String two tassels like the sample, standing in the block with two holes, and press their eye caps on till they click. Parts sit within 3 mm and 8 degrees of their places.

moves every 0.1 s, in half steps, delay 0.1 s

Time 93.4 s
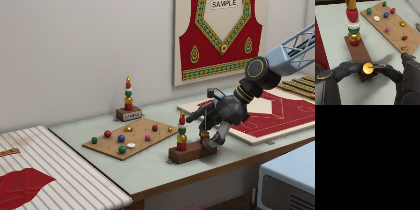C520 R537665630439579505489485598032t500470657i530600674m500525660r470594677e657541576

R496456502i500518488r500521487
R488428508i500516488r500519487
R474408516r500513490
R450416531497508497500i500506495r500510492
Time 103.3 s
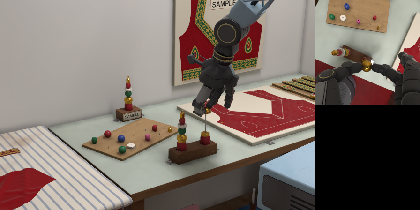C520 R538641630479595524556491583022t500475658i530595677m500520660r470595676e611491561

R502546499
R500546500e478522519
R500544500t500502499m500495498e477522517
R500540500t500501500m500499500e475518513
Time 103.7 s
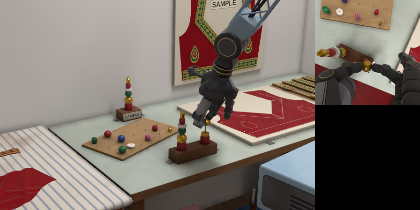C520 R538652630479595524555491583022t500475658i530595677m500520660r470595676e605496566

R499528498t500499500m500501500e480512509
R499514498
Rt500498500m500502500
Rt500498500m500502500
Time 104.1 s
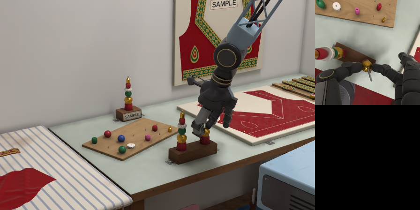C520 R538657630479595524555491583023t500474658i530595677m500521660r470595676e603498567

Rt500496500i500505497m500505500r500505497
Rt500498500i500517491r500516492
Ri500517491r500517491
R500486500i500516490r500520487
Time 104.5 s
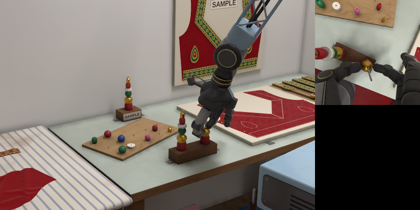C520 R538657630479595524556491583030t500471658i530604672m500525661r470604672e603498567

R500462500i500512491r500515489
R495434498t500501500i500510492r500512491
R486410498i500510492r500507494e538462468
R470402496503500501500r500503497e527456462
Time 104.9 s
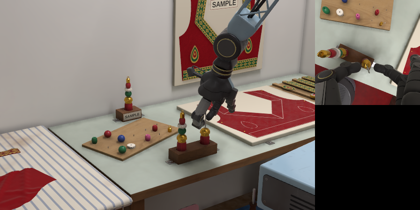C520 R538648630479595525556491583031t500472658i530619662m500526661r470623659e606494564

R456406496506502504500r500501499
R439424492508504507500i500501499r500505496
R425450490510506508500r500505496e446466467
R423474491512506508500e428474471
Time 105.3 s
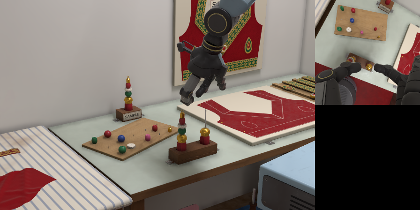C520 R527630629476593530558489581030t500472658i530624658m500526661r470623658e606484556

R437492491510504507500i500501499e426482476
R455504494507504506500e431488478
R466506498506504504500e434492479
R467508495506504504500e430494477
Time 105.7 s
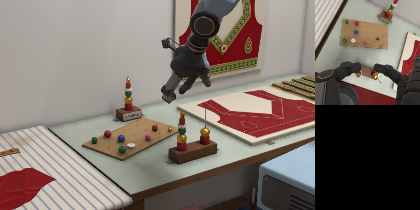C520 R515628628473589536561487578030t500472658i530625657m500526661r470623658e592480551

R464508494508502503500e423492471
R467508495508502503500e417494467
R472510497506502504500e416496465
R477510497504502505500
